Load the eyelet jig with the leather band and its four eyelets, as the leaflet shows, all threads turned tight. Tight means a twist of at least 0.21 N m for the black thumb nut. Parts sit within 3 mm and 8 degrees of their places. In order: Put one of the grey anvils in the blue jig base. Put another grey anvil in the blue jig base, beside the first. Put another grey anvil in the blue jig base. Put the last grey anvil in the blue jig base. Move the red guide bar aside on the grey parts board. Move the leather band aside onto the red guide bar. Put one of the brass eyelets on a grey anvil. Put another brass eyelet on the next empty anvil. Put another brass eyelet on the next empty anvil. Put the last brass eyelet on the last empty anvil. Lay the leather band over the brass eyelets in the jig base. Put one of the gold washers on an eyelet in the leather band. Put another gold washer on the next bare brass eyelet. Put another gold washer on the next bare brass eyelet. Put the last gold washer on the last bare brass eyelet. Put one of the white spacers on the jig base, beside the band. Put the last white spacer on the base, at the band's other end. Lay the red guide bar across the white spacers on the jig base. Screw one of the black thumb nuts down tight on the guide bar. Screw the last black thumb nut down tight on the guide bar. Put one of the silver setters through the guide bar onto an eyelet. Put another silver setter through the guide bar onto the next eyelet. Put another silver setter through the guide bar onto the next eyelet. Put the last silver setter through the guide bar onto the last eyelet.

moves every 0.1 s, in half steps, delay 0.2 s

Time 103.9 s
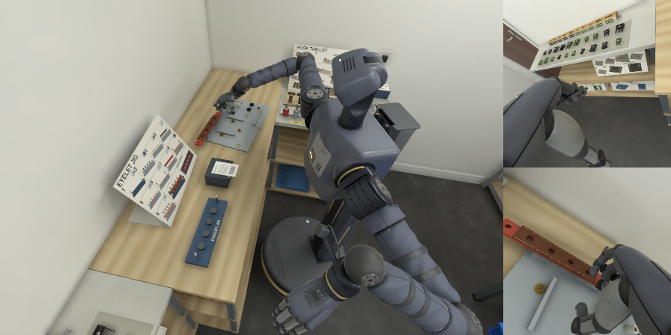C549 R476714531499600500408499540023t516519607i517571608m506544574r490541566l478539560e574645542 L531668284500600500591500542096t515512623i521394624m504394625r487393622l472396602e618663274

R553564504501506498500
R532566502501506498500t500499500
R514556500t500503500
R506544499t500499500i500499500
R503524499t500502499i500496499m500500499r500500498l501500499
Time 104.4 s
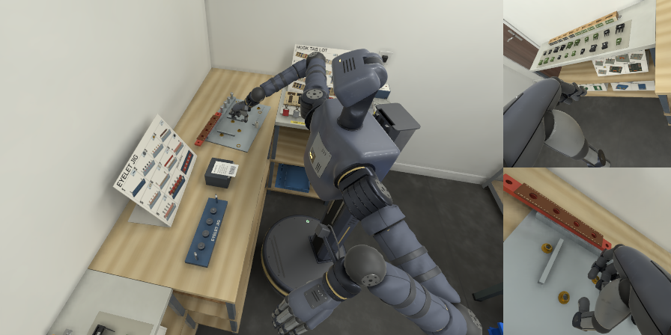C549 R489731532500600500411500545016t517524606i517568608m506544574r490541566l478539560e580645541 L531668284500600500591500542096t515512623i521394624m504394625r487393622l472396602e618663274

R500508500t500501500i500499500m499500500r500499500l501500500
Rt501504499i501497499m500500499r500500499l500500499
Rt501501500i500502500m500500501r500500501l500500501
R500502500
R500518500t500500501
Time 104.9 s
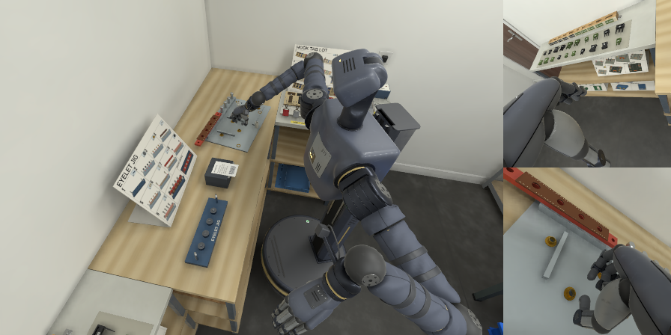C549 R489733532500600500411500545013t517527606i518565607m506543574r490540565l479539559e579645541 L531668284500600500591500542096t515512623i521394624m504394625r487393622l472396602e618663274

R498534499
R498544499
R499546502
R500538500
R500526500
